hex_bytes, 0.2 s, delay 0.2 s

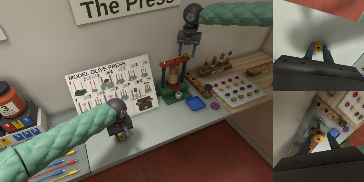R 240 486 784, 0 100 0, 94 0 -35, 56. L -111 709 431, 0 100 0, -93 0 -37, 29. Base. Camera 725, -4 69 73, 100 6 0

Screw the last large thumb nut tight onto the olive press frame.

7FD8017AC7FA7FE7F47E67DC7CC7D18078087ABD41800800800
